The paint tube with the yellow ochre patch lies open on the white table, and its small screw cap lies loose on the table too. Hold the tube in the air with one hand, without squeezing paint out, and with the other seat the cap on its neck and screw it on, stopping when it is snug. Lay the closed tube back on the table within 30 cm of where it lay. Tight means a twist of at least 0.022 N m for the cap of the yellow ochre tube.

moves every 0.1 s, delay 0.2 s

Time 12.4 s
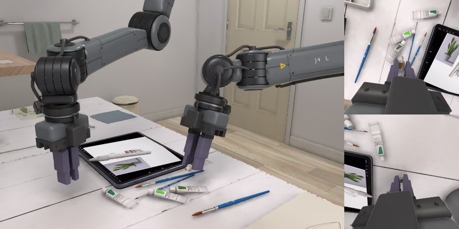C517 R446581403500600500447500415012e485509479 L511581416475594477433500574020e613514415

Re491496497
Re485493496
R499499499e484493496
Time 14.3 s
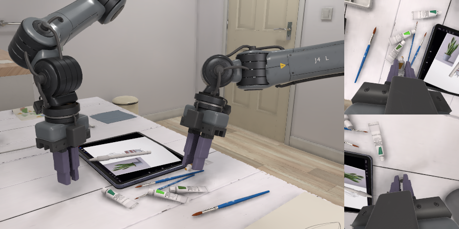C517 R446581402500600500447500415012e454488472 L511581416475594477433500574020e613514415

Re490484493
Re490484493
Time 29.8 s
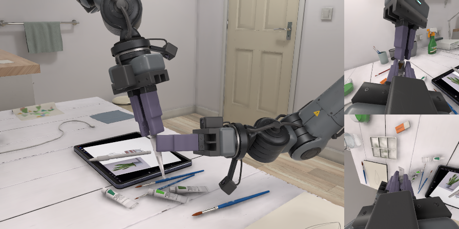C517 R491550387525594476425534557012e450484472 L492554386403494478477535591020e606502388

R500500500502507498500
R500500500502507499500
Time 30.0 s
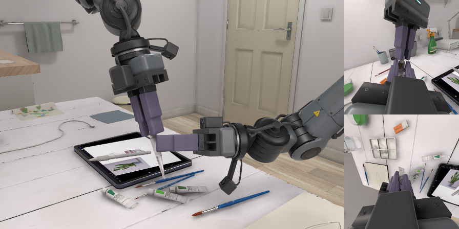C517 R491550387525594476428534560012e450484472 L492554386403494478477535591020e606502388

hold
hold
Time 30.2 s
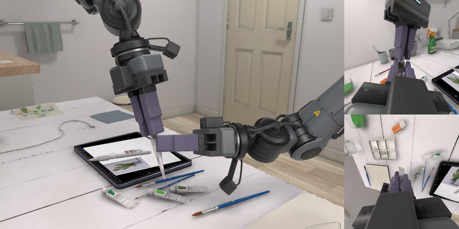C517 R491550387525594476433534566012e451484472 L492554386403494478478535591020e606502387

hold
R500500500500501500514
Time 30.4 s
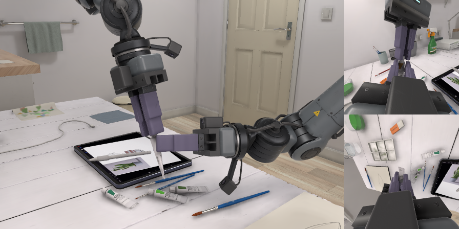C517 R491550387524594476434534567012e451484472 L492554386403494478477535591020e606502388

hold
hold
hold
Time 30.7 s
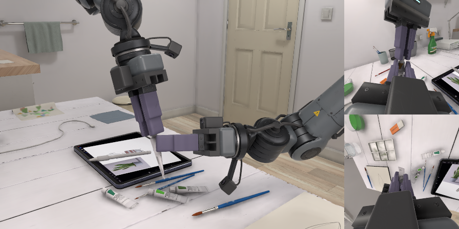C517 R491550387524594476435534568012e451484472 L492554386403494478477535591020e606502388

hold
hold
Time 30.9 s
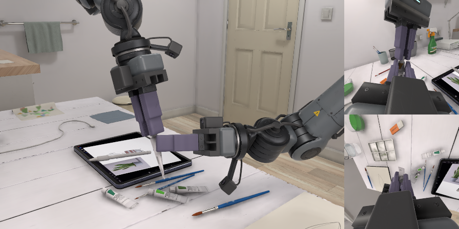C517 R491550387524594476435534568012e451484472 L492554386403494478477535591020e606502388

hold
R500496500e495494499
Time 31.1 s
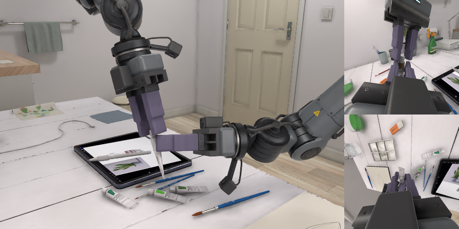C517 R491550387524594476435534568026e451484472 L492554386403494478477535591020e606502388

R499492500500499500500e492490498
R496487502500498500500e489486499
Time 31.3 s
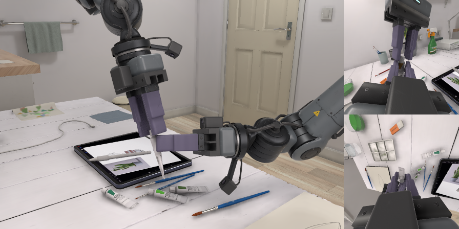C517 R491550387524594476435534568026e451484472 L492554386403494478477535591020e606502388

R492485506499496501500e485482503
R481487513497490502500e480479512 L499502499502498497500
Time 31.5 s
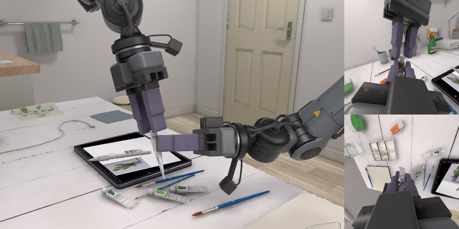C517 R491548387524594476434534567026e449482472 L492554386403494478477535591020e606502388

R471492520496484503500e478482522 L498506498505497493500
R463495524495481505500 L496510496510494487500
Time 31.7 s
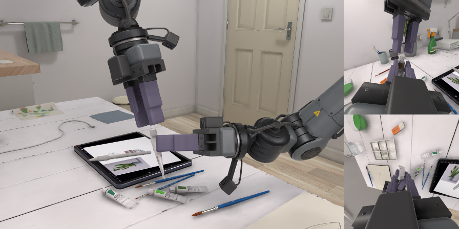C517 R490545388524594476432534565026e446478472 L492554386403494478477535591020e606502387

R460497527495478506500 L496513493513492482500
R458498528494477505500 L496515494515491479500
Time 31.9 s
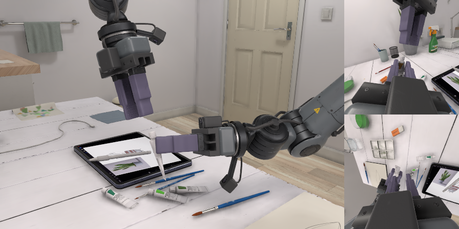C517 R483543392525594476424534556026e441474477 L492555386403500476477533592020e606501386

R458499527494478505500 L496517493516491478500e499486484
R460499527494478506500 L496517495517491477500
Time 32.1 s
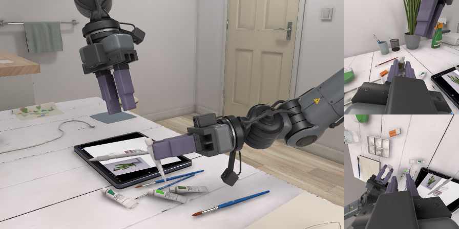C517 R475542398524594476415532541026e437471484 L491558384406515470475526593019e608499383

R463498525495480505500 L497516494516491477500
R472499519497485504500 L498518495516491477500
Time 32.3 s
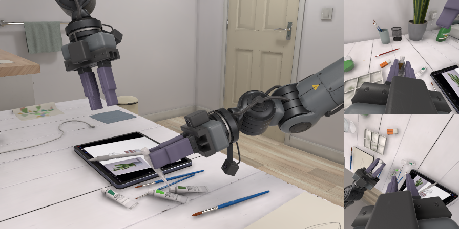C517 R465542405525594476408530524026e433468492 L490562383412535467472519594019e608496380

R482499512498490503500 L498521496516490477500
R492500505 L499524495516490477500
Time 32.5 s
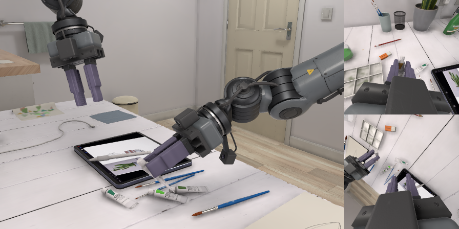C517 R457542410525594476404527508026e431465498 L489566381422553466468513594019e607494378

R497500501499499500500 L499526497516491477500
L500526498515492479500
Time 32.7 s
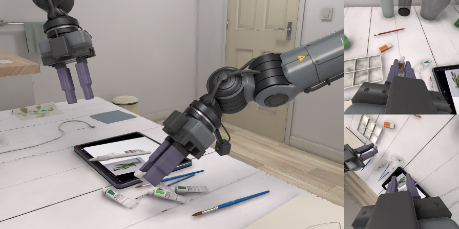C517 R453541413525594477403525499026e431463501 L488570380435569468463508592019e604494378

L501525499513493482500
L502522501509495487500
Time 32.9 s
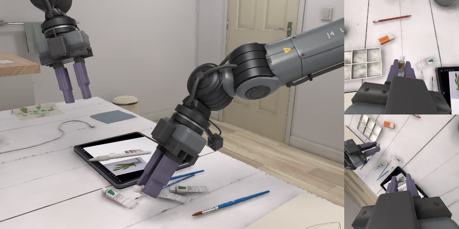C517 R452541413525594476403525498026e430463502 L488577379454585474455503589020e594498385

L501519502505498493500
L501516501502499497500e487498504
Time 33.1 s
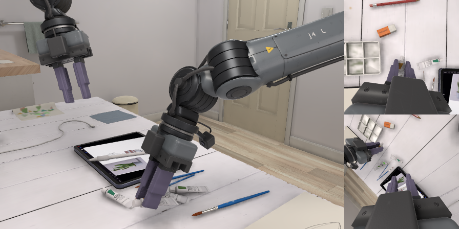C517 R452541413525594476403525498026e430463502 L488581379464591479452501588020e590498387

L500511499
L499506499
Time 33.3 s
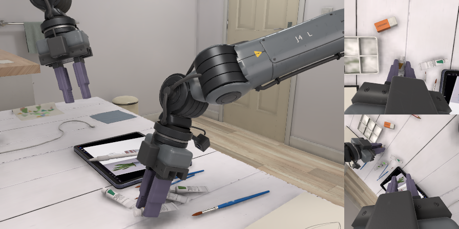C517 R452541413525594476403525498026e430463502 L488586379470594483450500587020e585498389

L500503500
hold
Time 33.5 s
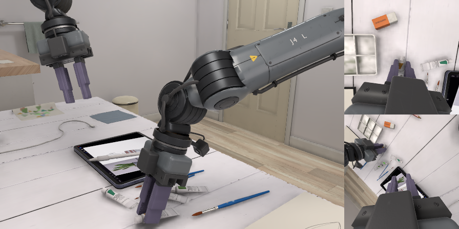C517 R452541413525594476403525498026e430463502 L488589379471594483450500586020e583498390

hold
hold
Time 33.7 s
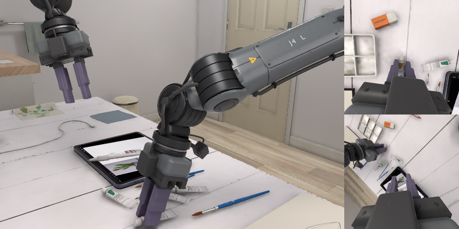C517 R452541413525594476403525498026e430463502 L488589379470594483450500586020e583498390

hold
L501501500
hold
hold
L501501500500500500512
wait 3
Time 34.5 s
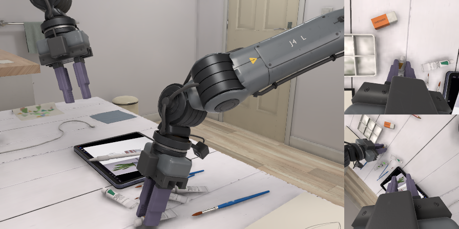C517 R452541413525594476403525498026e430463502 L488589379470594483450500586020e583498390

hold
hold
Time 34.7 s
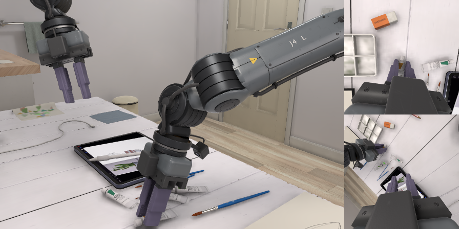C517 R452541413525594476403525498026e430463502 L488589379470594483450500586023e584498390

L499498500
L499495500
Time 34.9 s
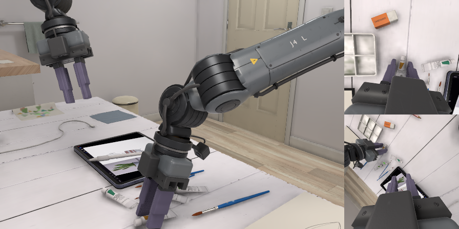C517 R452542413525594476403525498026e430463502 L489590379470594483450500586032e584498390

L500488500
L500479500
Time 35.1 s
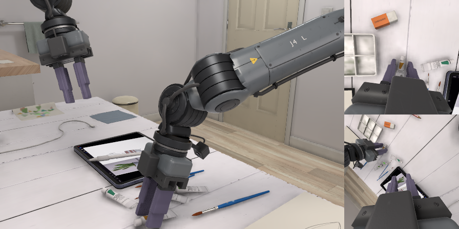C517 R452541413525594476403525498026e430463502 L488589379470594483450500586032e584498390

R500500500 L500471499
L500465499
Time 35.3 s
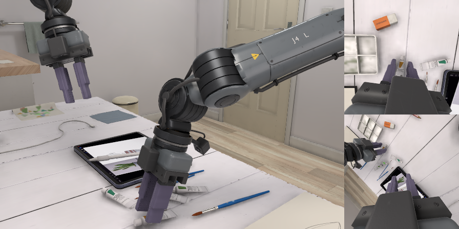C517 R452541413525594476403525498026e430463502 L489586379470594483450500586032e585498389

L500468500
L499477501
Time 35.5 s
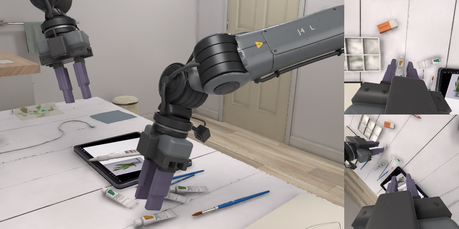C517 R452541413525594476403525498026e430463502 L489578379470594483450500586032e586498388

L500487501
L500495500
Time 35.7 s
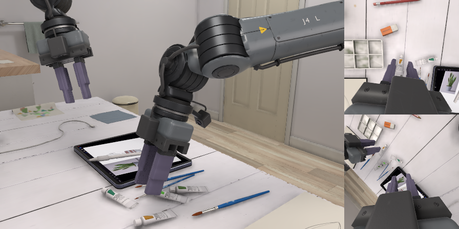C517 R452541413525594476403525498026e430463502 L488572379470594483450500586032e588498387

hold
hold
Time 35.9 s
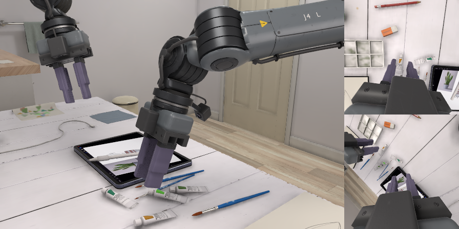C517 R452541413525594476403525498026e430463502 L488569379470594483450500586032e588498387

hold
hold
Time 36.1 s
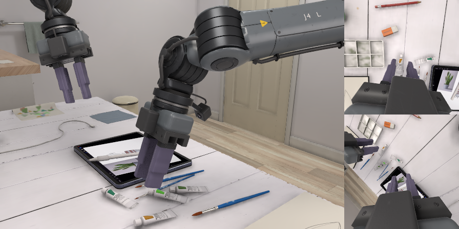C517 R452541413525594476403525498026e430463502 L489569379470594483450500586032e588498387

hold
hold
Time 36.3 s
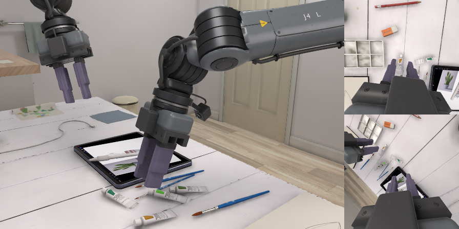C517 R452541413525594476403525498026e430463502 L488569379470594483450500586032e588498387

hold
hold
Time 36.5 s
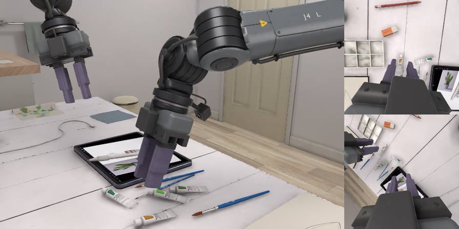C517 R452541413525594476403525498026e430463502 L489569379470594483450500586032e588498387

hold
hold
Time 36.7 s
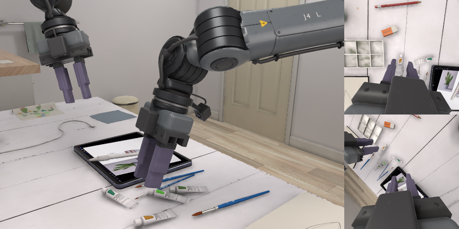C517 R452541413525594476403525498026e430463502 L488569379470594483450500586032e588498387

done
